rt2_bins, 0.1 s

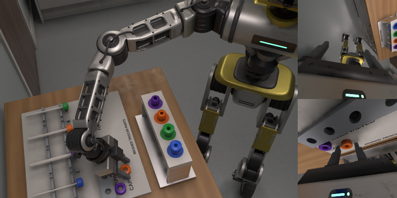R 488 -306 30, -22 46 -86, -91 -42 0, 44. L 307 149 381, 0 0 -100, 0 -100 0, 110. Base. Camera 848 -81 910, -57 -23 -79, -37 93 0

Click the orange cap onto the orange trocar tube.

0 128 128 128 128 128 128 154 128 128 128 128 128 128 0 128 128 128
